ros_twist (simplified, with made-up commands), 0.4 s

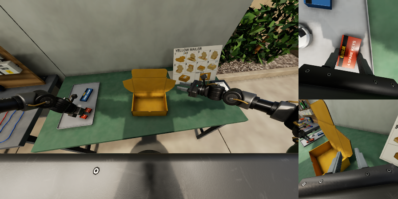R 576 -211 192, 53 79 -31, 83 -56 1, 36. L 454 484 21, 23 -6 -97, -26 -97 0, 49. Base. Head 0 56. Camera 121 0 699, 56 0 -83, 0 -100 0

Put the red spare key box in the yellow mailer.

right_twist: {linear: {x: 0.001, y: 0.000, z: -0.001}, angular: {x: 0.00, y: 0.00, z: 0.00}}
right_gripper: {position: 0.036}
left_twist: {linear: {x: 0.001, y: -0.003, z: 0.096}, angular: {x: 0.00, y: 0.00, z: 0.00}}
left_gripper: {position: 0.039}
cmd_vel: {linear: {x: 0.000, y: 0.000}, angular: {z: 0.000}}
head: {pan: 0.00, tilt: 0.00}
